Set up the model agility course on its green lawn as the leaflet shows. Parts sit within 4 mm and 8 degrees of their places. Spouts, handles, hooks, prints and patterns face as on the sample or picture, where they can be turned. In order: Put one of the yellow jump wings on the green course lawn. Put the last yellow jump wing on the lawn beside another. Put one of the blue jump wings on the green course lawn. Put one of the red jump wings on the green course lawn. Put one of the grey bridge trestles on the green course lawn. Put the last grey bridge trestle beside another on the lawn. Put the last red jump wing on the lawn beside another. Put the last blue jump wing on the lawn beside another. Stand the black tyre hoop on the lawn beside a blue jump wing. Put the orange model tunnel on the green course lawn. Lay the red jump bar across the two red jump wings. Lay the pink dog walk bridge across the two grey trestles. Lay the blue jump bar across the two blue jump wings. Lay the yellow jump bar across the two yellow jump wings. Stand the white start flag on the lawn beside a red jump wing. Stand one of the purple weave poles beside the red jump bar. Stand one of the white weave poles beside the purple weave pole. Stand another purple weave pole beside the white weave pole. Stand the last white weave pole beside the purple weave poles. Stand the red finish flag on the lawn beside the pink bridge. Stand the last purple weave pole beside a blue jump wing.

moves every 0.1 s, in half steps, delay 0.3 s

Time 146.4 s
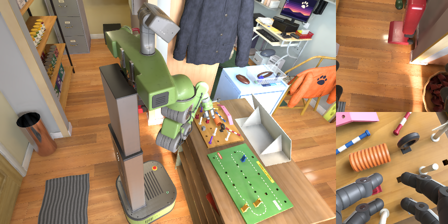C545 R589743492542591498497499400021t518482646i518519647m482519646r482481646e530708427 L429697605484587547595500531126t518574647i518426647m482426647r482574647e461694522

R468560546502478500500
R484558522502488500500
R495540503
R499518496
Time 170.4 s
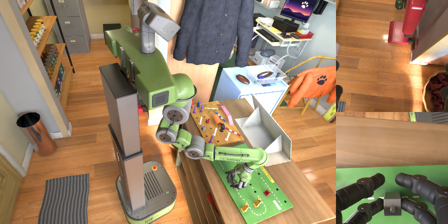C545 R607761376477597493467499594015t518483645i518514645m482518646r482483646e547710398 L429697605484587547595500531126t518574647i518426647m482426647r482574647e460694522

Rt500504497i500493496m500476488r500524488
Rt500490503i500511505m500495498r500505498
Rt500482505i500522508m500506501r500494501
Ri500521507m500506501r500493501
Rt500492502m500506501r500493501
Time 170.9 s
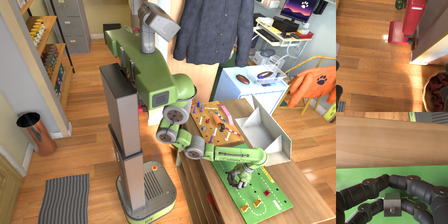C545 R607762376477597493467499594000t518492641i518503639m482516645r482484645e547710398 L429697605484587547595500531126t518574647i518426647m482426647r482574647e461694522

R498496498t500499501i500504501m500503501r500497501
R500482498m500501500
R500472500r500501500
R502466500t500501500i500499500
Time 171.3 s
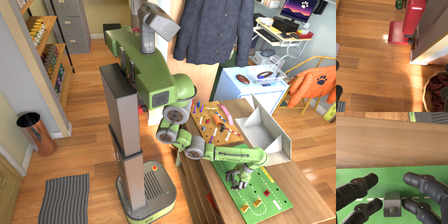C545 R607762376477597493467499594032t518475646i518523646m482522646r482478646e547710398 L429697605484587547595500531126t518574647i518426647m482426647r482574647e460694522

R500472500
R500484500
Ri500499500
R500498498t500501500
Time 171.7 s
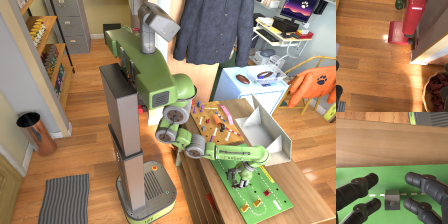C545 R607757377477597493467499594032t518476646i518524647m482523646r482477647e547707398 L429697605484587547595500531126t518574647i518426647m482426647r482574647e461694522

Rt500503500i500496500m500497500r500504500
Rt500504500i500495500m500496500r500505500
Rt500504500i500495500m500496500r500505500
Rt500504500i500495500m500496500r500505500
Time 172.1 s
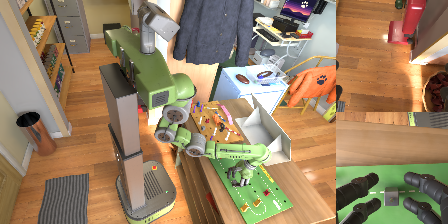C545 R608755377477597493467499594030t518477646i518523647m482523646r482478647e548705398 L429697605484587547595500531126t518574647i518426647m482426647r482574647e460694522

Rt500504500i500495500m500496500r500505500
Rt500504500i500495500m500496500r500505500
Rt500504500i500495500m500496500r500505500
Rt500504500i500495500m500496500r500505500
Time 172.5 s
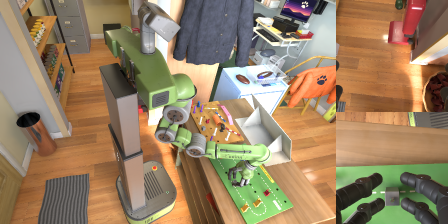C545 R608755377477597493467499594020t518482646i518517647m482518646r482483647e548705398 L429697605484587547595500531126t518574647i518426647m482426647r482574647e460694522

Rt500504500i500495500m500495500r500506500
Rt500504500i500494500m500495500r500506500
Rt500504500i500494499m500495500r500505499
Rt500504500m500495500
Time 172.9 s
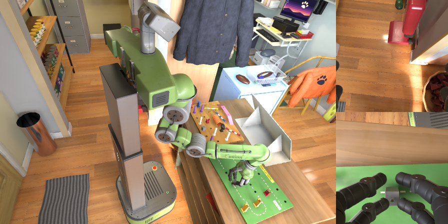C545 R608755377477597493467499594009t518487646i518512647m482514646r482489647e548705398 L429697605484587547595500531126t518574647i518426647m482426647r482574647e460694522

R498502498t500504500i500497500m500495500r500502500
R498512498t500503500i500499500m500497500r500501500
R498520500t500506497i500489495m500490495r500511495
R498526500t500503498i500493497m500495497r500507497
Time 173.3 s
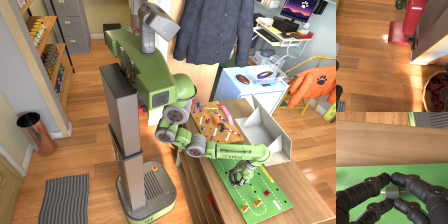C545 R608755377477597493467499594000t518492646i518506647m482509647r482494647e548705398 L429697605484587547595500531126t518574647i518426647m482426647r482574647e460694522

R498526500
Rm500497499r500504499
Rr500503499
Rm500498499
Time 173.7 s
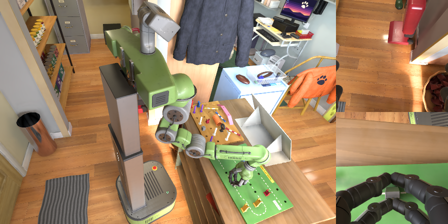C545 R608757377478597493467499594000t518493646i518505647m482506646r482496646e548707398 L429697605484587547595500531126t518574647i518426647m482426647r482574647e461694522

Rr500502499
R492514499m500499499
R492514499i500495498r500501500
R492518499m500499500r500501500
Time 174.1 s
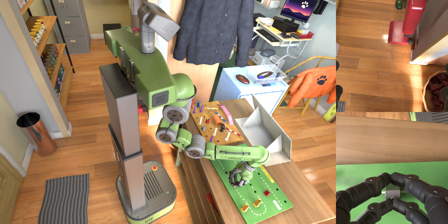C545 R609758377478597493467500594000t518493646i518505647m482506645r482496645e548708398 L429697605484587547595500531126t518574647i518426647m482426647r482574647e460694522

R492522499t500503499m500499500
R492526499m500500501r500499500e496506501
R492528499m500500501e496504501
Rm500501501e496506501
hold
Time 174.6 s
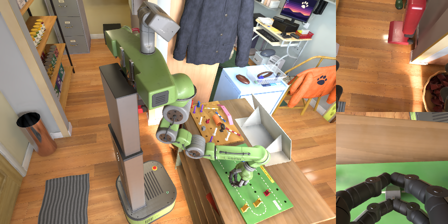C545 R609759377479597493467500594000t518493646i518505647m482507644r482496644e548709398 L429697605485587547595500531126t518574647i518426647m482426647r482574647e461694522

R492526497t500502498
Rm500502502r500499502
R492518499i500496498
R492500499t500503499i500496498r500498502
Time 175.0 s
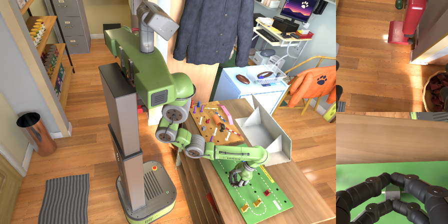C545 R609759377480598493467500594000t518492647i518505647m482507643r482495643e548708398 L429697605485587547595500531126t518574647i518426647m482426647r482574647e461693522

R493478503t500502499i500497498m500503502r500497502
R498452512499504504500t500496501i500505500m500510503r500489503
R507438533500514502500t500487500i500515500m500518502r500481502
R518452568500526500500t500484501i500519501m500518502r500479502
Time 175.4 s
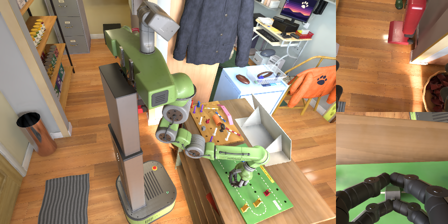C545 R608759377479597493467499594000t518492646i518504646m482507643r482495643e548708398 L429697605484587547595500531126t518574647i518426647m482426647r482574647e461694522

R525476595500534502500t500489500r500487501
R530490604500536502500m500504500r500495500
R528494604500538500500
R520496600500538500500m500498500r500501500
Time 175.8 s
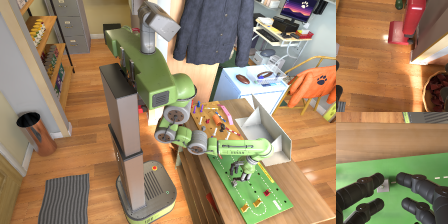C545 R610749384477597495477499597020t518480646i518516646m482523647r482478647e549700400 L429697605484587547595500531126t518574647i518426647m482426647r482574647e461693522

R512496599502538500500r500502500
R505494598502538500500m500498500
R497494597502538500500i500499500
R491494596502538498500t500501500m500499500r500501500
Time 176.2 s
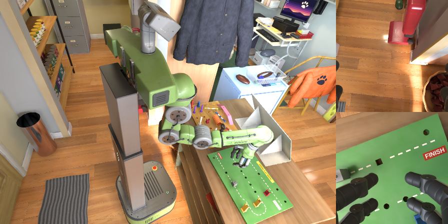C545 R615747406475597500503501600032t518476646i518524647m482527647r482473647e554696405 L430697605484587547595500531126t518574647i518426647m482426647r482574647e461693522

R485496593502538498500m500499500r500501500
R477496592502538500500
R472494589502540500500m500499500r500501500
R466494586502540500500m500499500r500501500
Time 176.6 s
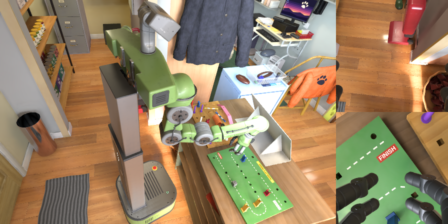C545 R615746427476597507530501595032t518476646i518524647m482525647r482475647e555697410 L429697605484587547595500531126t518574647i518426647m482426647r482574647e461693522

R458496584502538500500
R450496583502538500500
R444494582502538500500
R439494579502538500500
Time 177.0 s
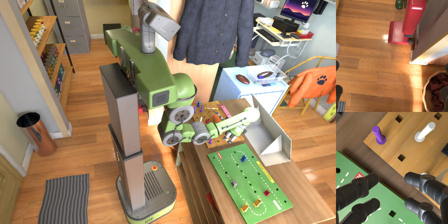C545 R610745447479597513556500583031t518477646i518523647m482524647r482476647e552702415 L429697605484587547595500531126t518574647i518426647m482426647r482574647e461693522

R433496578502538500500
R425496575502538502500
R424506573502538502500
R429530566502534500500
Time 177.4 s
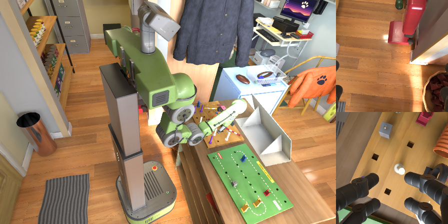C545 R599744465484597519576500565031t518477646i518523647m482524647r482476647e545709418 L429697605484587547595500531126t518574647i518426647m482426647r482574647e461693522

R445552552502526500500
R467558529504516503500
R487550508502508502500
R496526499
